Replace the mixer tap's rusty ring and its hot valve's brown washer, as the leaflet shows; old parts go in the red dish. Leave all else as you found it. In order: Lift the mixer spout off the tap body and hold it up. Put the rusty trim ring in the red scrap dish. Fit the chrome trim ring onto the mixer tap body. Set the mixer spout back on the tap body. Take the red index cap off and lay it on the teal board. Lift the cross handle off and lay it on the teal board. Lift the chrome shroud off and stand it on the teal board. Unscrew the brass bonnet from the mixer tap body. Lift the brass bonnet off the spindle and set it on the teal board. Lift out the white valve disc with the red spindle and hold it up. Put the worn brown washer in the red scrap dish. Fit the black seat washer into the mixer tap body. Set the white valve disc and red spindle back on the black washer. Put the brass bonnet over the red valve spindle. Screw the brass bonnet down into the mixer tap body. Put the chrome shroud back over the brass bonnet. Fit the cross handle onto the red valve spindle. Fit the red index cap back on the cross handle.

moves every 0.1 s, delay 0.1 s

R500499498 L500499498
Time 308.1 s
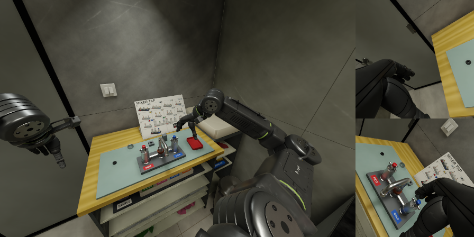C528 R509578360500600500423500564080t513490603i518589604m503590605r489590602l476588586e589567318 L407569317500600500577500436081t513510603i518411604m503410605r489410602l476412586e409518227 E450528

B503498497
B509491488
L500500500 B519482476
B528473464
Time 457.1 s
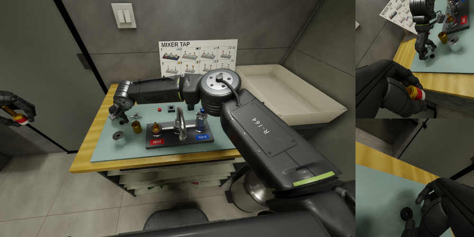C548 R434604341500600500412500548018t514518591i514561591m505536562r492534555l482533550e527545312 L387565308500600500438500421015t512477604i520450605m505449605r492464547l482465543e371550223 E494548

R501512499
R501505499
hold
Rt500503500i500498501
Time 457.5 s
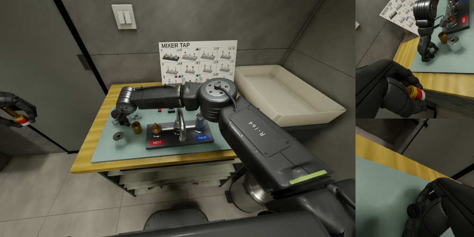C548 R434609341500600500412500548017t514518591i514561591m505536562r492534555l482533550e527551313 L387566308500600500438500421015t512477604i520450605m505449605r492464547l482465543e371550223 E494548

Rt501505500i501496501
hold
Ri500495500
Ri500495500
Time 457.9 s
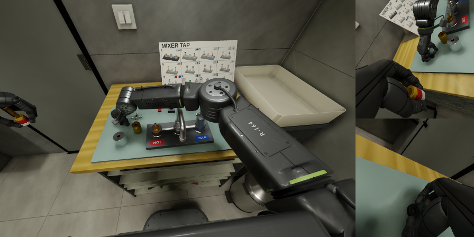C548 R434609341500600500412500548012t514523591i514559592m505536562r492534555l482533550e527551313 L387566308500600500438500421015t512477604i520450605m505449605r492464547l482465543e371550223 E494548

Rt500501500i500495500
R502501499t500501500i501495500
Rt500502500
Rt500500499i500498499
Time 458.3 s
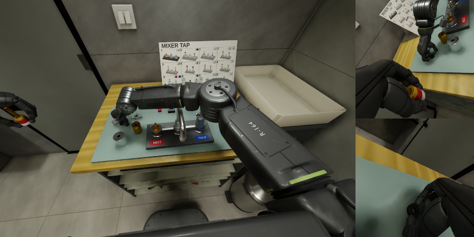C548 R434609341500600500412500548010t515523591i515556591m505536562r492534555l482533550e527551313 L387566308500600500438500421015t512477604i520450605m505449605r492464547l482465543e371550223 E494548

Rt500503498i500496498m500500498r500500498l500500498
R502500499t500505497i501494497m501500497
R502493499500502500500i501495498r500500497e500501500
R503484498500504500500t501505499i501495499m500500497l501500498e502500501
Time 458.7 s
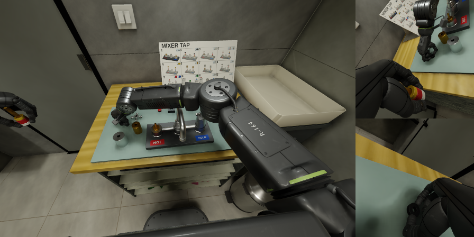C548 R434609341500600500412500548008t514524589i515555590m505536560r492534554l482533548e527551313 L387566308500600500438500421015t512477604i520450605m505449605r492464547l482465543e371550223 E494548

R507472497500510500500t500502500i500497500m500500497r500500498e508496502
R512463494500516500500t500501500i500498500r500500498l500500498e511495503
R520460492500521500500m500500498r500500498e517493505 Le500499501
R527461490500523500500t500503499i500497499m500501498l500501499e519487505
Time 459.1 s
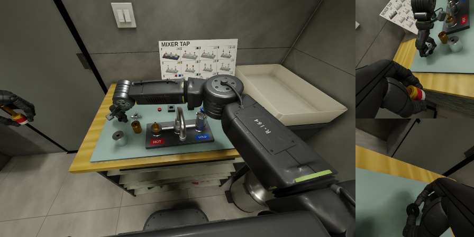C548 R436599340500600500418500558009t514524590i515555591m505536557r492534551l482533546e529548313 L387564308500600500438500421015t512477604i520450605m505449605r492464547l482465543e371550223 E494548

R534465488500524500500t501504499r500501498l500501499e523475504
R538471486500524500500i501496498m500501498l500501499
R541475485500524500500t501505498i501495498r500501498l500501498e526470501
R544479484500524499500t500505498m500500498e525464498
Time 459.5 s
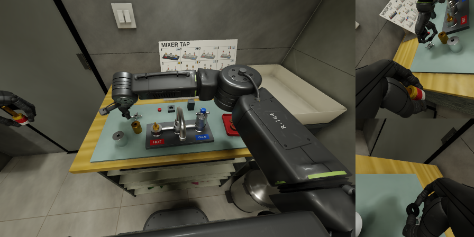C548 R447589336500600500436500577009t515524590i515555591m505537555r492535549l482534545e537543315 L387565308500600500438500421015t512477604i520450605m505449605r492464547l482465543e371550223 E494548

R545483483500524499500t500506498i501494498r500501498e523457494
R547487483500524499500l500501499e521452490
R547491483500524499500t501506498e519451486
R548494483499524499500t501507498i501494498r499501499e517451483
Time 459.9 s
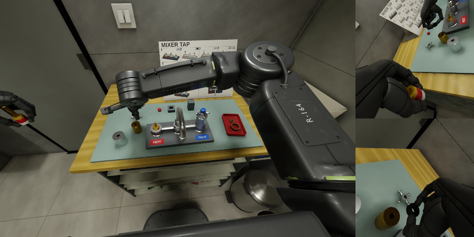C548 R460584331500600501459499591009t515524590i515554591m505537553r492536547l482535543e545531314 L387565308500600500438500421015t512477604i520450605m505449605r492464547l482465543e370550223 E494548

R547499483499524499500e513454481
R544504484499523499500e508459480
R534510488499518499500e501470484
R522512492499512499500e496482489
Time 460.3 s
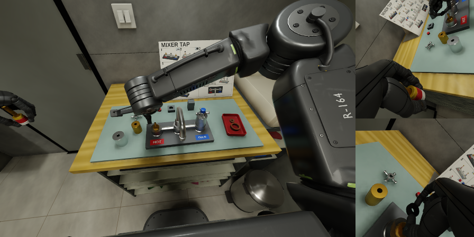C548 R474584326500600501483499599008t515525590i515554591m505537553r491536547l482535543e550516308 L387565308500600500438500421015t512477604i520450605m505449605r492464547l482465543e370550223 E494548

R511510496500507499500e494491495
Rt501505498e495497498
R502502499500501500500t500503499i500496499
Rt500502499i500497499m500500501r500499501l500499501
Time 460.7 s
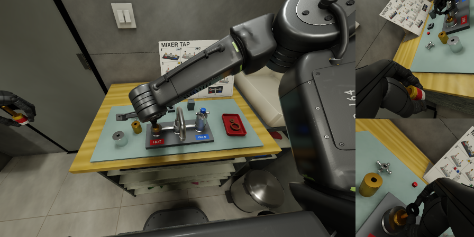C548 R478587325500600500491500600008t515525590i515554591m505537553r491536547l482535543e550511306 L387565308500600500438500421015t512477604i520450605m505449605r492464547l482465543e370550223 E494548

Rm500500502r500499502
Rl501499502
R502499499m500500502
R502499498
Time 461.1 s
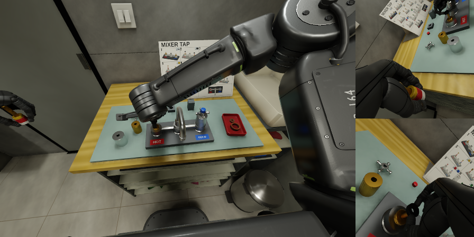C548 R478587325500600500491500600009t515524590i515554592m505537555r491535549l482534544e550511306 L387564308500600500438500421015t512477604i520450605m505449605r492464547l482465543e370550223 E494548

R503501497
R502503498
R502505498
R501506499
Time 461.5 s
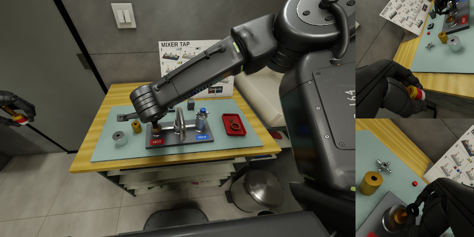C548 R479587325500600500491500600009t515524590i515554592m505537556r491535549l482534545e550511306 L387565308500600500438500421015t512477604i520450605m505449605r492464547l482465543e370550223 E494548

R501506499
R501506499
R501506499
Rt500504499r500500501
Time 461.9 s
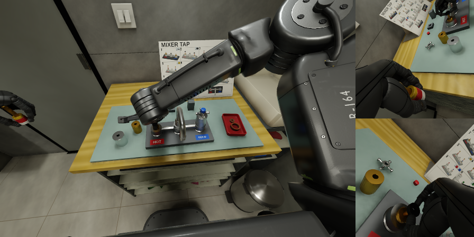C548 R479589325500600500491500600009t515524590i515554591m505537556r491535549l482534545e550512306 L387565308500600500438500421015t512477604i520450605m505449605r492464547l482465543e370550223 E494548

R501499499i501496499m500500499r501500500
Rt501505499i501495499m500500498r500500499l500501499
hold
R501500499m500500498r500501498
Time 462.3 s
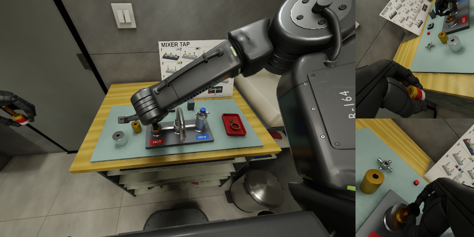C548 R479589325500600500491500600009t515524590i515554591m505537555r492535549l482535544e549512306 L387565308500600500438500421015t512477604i520450605m505449605r492464547l482465543e370550223 E494548

Rl500500499
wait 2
Rt500502499i500498499
Rt500499500i500500501
Ri500501500
Rt500498500i500502500
Rt500497500i500502499
Rt500496500i500503500
Rt499494500i499506500m500499504r500500502l500499503
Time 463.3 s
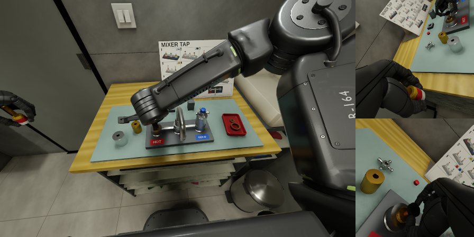C548 R479589325500600500491500600012t515522590i515556591m505537553r492536547l482535543e549512306 L387565308500600500438500421015t512477604i520450605m505449605r492464547l482465543e370550223 E494548

Rm500499506r500498505
Rm500499507r500499503
Rm500500505r500498505l501498503
R502495499m500500503r500499504
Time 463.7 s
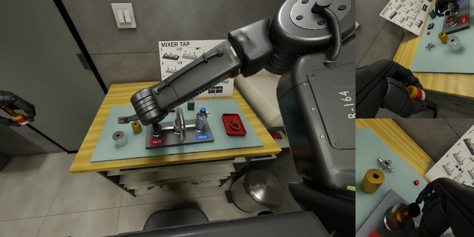C548 R479589325500600500491500600020t514516590i514562591m505536559r492535551l482534546e549512306 L387565308500600500438500421015t512477604i520450605m505449605r492464547l482465543e370550223 E494548

R501487499m500501502l501499502
R501478499l500500501e503487492
R500471499m500500501l500500501e502478486
R500475499l500500501e499478485
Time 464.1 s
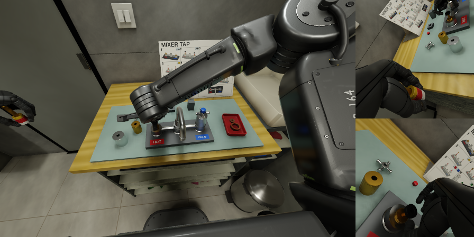C548 R479586325500600500491500600020t514516590i514562591m505537562r492534555l482532548e550511305 L387565308500600500438500421015t512477604i520450605m505449605r492464547l482465543e370550223 E494548

R499486499
R499496499
Rl500501501
hold
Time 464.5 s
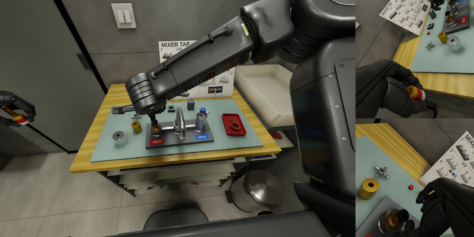C548 R478581325500600500491500600020t514516590i514562591m505536562r492534555l482532549e550505302 L387565308500600500438500421015t512477604i520450605m505449605r492464547l482465543e370550223 E494548

R501500499
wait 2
Rt500500501i500500501
Rt500498504i500504505m500500504
Rt500491511i501512512m499506521
Rt502481513i503521512m499527538
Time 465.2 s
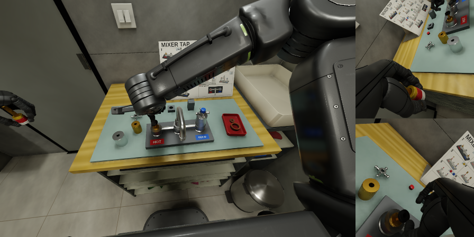C548 R478581325500600500491500600021t514516591i514563593m505536563r492534555l482533550e550506302 L387565308500600500438500421015t512477604i520450605m505449605r492464547l482465543e370550223 E494548

Rt499478509i504519508m500548537
Rt499482503i504511502m501543522
Ri502505500m500531506
Rt499496499i503502499m500514500
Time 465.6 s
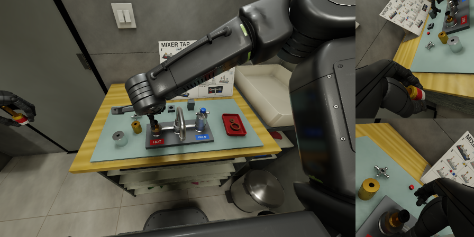C548 R478581325500600500491500600075t514494604i517587605m505576605r492534555l482533550e550506302 L387565308500600500438500421015t512477604i520450605m505449605r492464547l482465543e370550223 E494548

hold
Rt499502501i501501500m500501500
R501498499t500510501i500496500m500493500
R501495499t500515501i500490500m500488500
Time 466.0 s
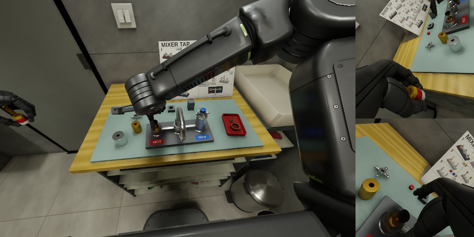C548 R478581325500600500491500600080t513490603i520586606m505589605r492534555l482533550e550506302 L387565308500600500438500421015t512477604i520450605m505449605r492464547l482465543e370550223 E494548

R501493499t500511501i500490500m500489500
R501494500i500490499m500489499
Rt500502499i500490500m500488500
Rt500502498i500489500m500488500
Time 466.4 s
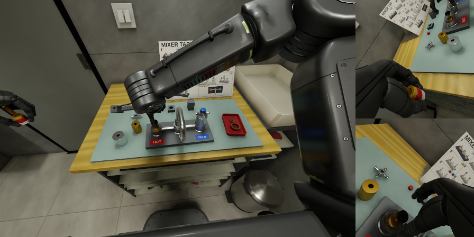C548 R478579325500600500491500600059t513504607i520575606m505576605r492534555l482533550e550505302 L387565308500600500438500421015t512477604i520450605m505449605r492464547l482465543e370550223 E494548

Rt500506499i500488500m500488500
Rt500510500i500488500m500488500
Rt500511500i500489500m500488500
Rt500511500i500494500m500495500
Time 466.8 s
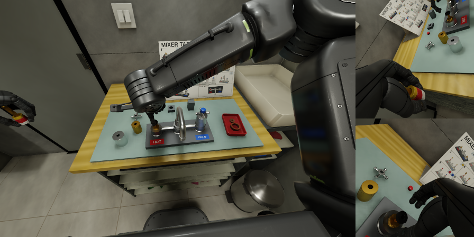C548 R478579325500600500491500600039t513509605i520560606m505561605r492534555l482533550e550505302 L387565308500600500438500421015t512477604i520450605m505449605r492464547l482465543e370550223 E494548

Rt500511500i500496500m500495500
Rt500503500m500499500
Rt500504499i500496499m500495499l500500499
Rt500502500i500499500m500499500l500499500
